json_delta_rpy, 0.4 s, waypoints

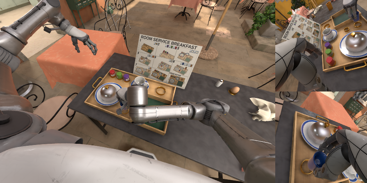R 393 169 921, -1 -1 -100, 63 78 -1, 37, tips 14 23 134, 26 76 135, 7 77 135, -11 47 60. L 629 492 1051, 0 0 -100, -16 99 0, 95, tips 10 5 134, 26 -106 136, 6 -107 135, -11 -44 71. Base. Head 14 54. Camera 126 22 1458, 56 14 -82, 25 -97 0

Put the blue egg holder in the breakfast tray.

{"right": {"position": {"x": -0.2, "y": 2.2, "z": -18.4}, "rotation": {"roll": 0.5, "pitch": 0.0, "yaw": -0.1}, "grip": 0.22, "thumb": {"thumb_x": -2.0, "thumb_y": 17.9, "thumb_z": -4.0}, "index": {"index_x": -1.1, "index_y": -9.2, "index_z": -1.9}, "middle": {"middle_x": 0.0, "middle_y": -8.9, "middle_z": -2.9}, "ring": {"ring_x": 0.0, "ring_y": -0.6, "ring_z": 0.4}}, "left": {"position": {"x": -0.1, "y": -1.0, "z": 0.7}, "rotation": {"roll": 0.1, "pitch": 0.0, "yaw": 0.0}, "thumb": {"thumb_x": -0.4, "thumb_y": -0.1, "thumb_z": 0.0}, "index": {"index_x": -0.3, "index_y": -0.9, "index_z": 0.0}, "middle": {"middle_x": 0.0, "middle_y": 0.1, "middle_z": 0.0}, "ring": {"ring_x": 0.0, "ring_y": 0.0, "ring_z": 0.1}}, "base": {"forward": -0.1, "left": 0.2, "turn_left": 0.0}}
